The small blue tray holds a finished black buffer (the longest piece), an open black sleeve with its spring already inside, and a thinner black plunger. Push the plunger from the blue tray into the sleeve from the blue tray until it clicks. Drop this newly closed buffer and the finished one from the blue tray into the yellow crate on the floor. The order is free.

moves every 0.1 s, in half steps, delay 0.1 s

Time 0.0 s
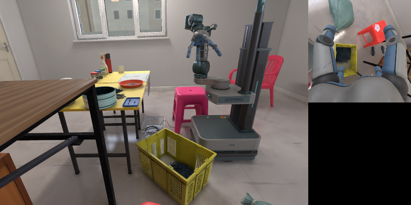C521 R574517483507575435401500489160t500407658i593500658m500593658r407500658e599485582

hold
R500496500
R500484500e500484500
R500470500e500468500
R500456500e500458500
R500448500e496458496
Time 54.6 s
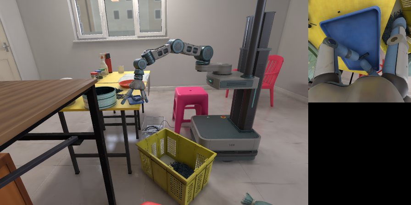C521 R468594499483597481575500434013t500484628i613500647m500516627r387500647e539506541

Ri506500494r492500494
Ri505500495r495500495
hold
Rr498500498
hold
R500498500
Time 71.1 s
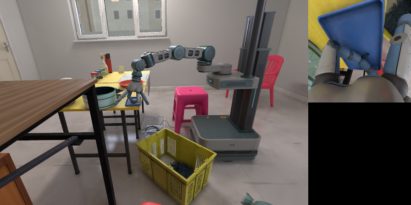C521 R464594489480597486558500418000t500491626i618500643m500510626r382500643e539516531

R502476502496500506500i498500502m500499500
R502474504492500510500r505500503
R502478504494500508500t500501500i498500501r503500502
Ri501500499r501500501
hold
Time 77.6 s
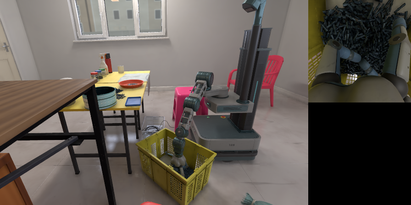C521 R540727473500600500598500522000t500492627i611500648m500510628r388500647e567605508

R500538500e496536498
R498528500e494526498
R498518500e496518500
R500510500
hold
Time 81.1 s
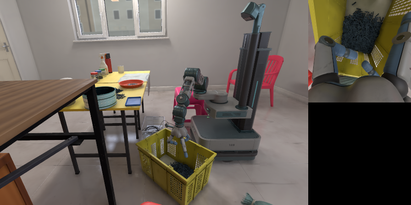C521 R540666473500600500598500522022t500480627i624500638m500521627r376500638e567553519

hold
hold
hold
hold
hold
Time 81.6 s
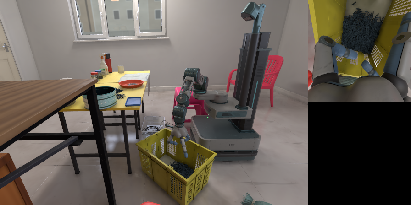C521 R540666473500600500598500522022t500480627i624500638m500521627r376500638e567553519

hold
hold
hold
hold
hold
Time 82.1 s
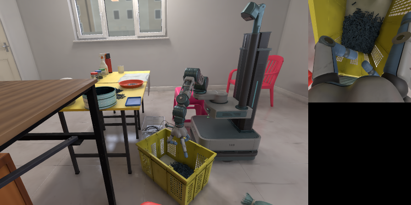C521 R540666473500600500598500522022t500480627i624500638m500521627r376500638e567553519

hold
hold
hold
hold
hold
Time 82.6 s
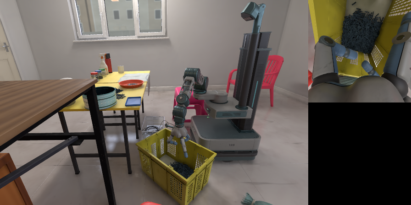C521 R540666473500600500598500522022t500480627i624500638m500521627r376500638e567553519

hold
hold
hold
hold
hold
hold
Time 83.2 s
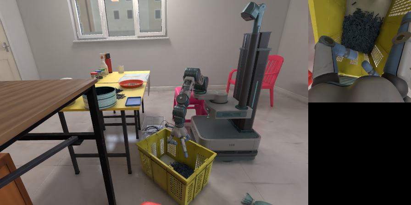C521 R540666473500600500598500522022t500480627i624500638m500521627r376500638e567553519

hold
hold
hold
hold
hold
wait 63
done
